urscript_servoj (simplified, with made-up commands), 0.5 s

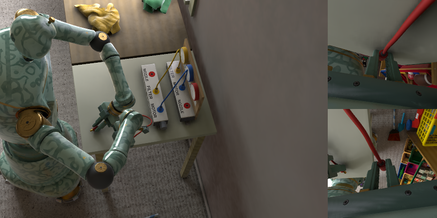R joints 118 53 -119 118 -107 98 -163, 399 -256 89, -27 -6 -96, 23 -97 0, 15. L joints 83 -3 -98 75 144 -90 115, 320 -120 16, -67 -22 -71, 31 -95 0, 15. Torso joints 225. Base. Camera 320 -898 1652, 18 44 -88, 97 -21 9
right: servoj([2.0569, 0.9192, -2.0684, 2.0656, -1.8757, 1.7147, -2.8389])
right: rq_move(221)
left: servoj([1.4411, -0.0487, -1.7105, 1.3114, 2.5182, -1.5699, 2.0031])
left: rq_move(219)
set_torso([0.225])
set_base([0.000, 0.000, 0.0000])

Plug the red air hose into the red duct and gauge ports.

right: servoj([2.0922, 0.9851, -2.0295, 2.1422, -1.9640, 1.6232, -2.8043])
right: rq_move(255)
left: servoj([1.6036, -0.0150, -1.7491, 1.5125, 2.3612, -1.4814, 2.1827])
left: rq_move(255)
set_base([0.000, 0.000, -0.0002])
